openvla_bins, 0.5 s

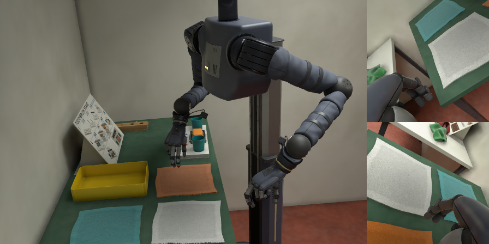R -12 153 1640, 7 92 38, -35 38 -86, 77, tips 15 0 124, 24 90 125, 6 94 125, -10 40 66, -22 39 60. L 260 258 1292, 7 92 38, 99 -10 4, 58, tips 15 -10 124, 24 -84 126, 6 -83 126, -10 -41 66, -21 -39 59. Base. Camera 906, -7 -92 -38

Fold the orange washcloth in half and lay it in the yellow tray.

113 125 139 127 110 121 135 128 137 128 128 122 128 128 119 128 128 128 128 128 128 128 71 116 167 133 191 154 138 128 128 128 128 129 128 128 130 128 128 128 128 128 128 128 128 128 128
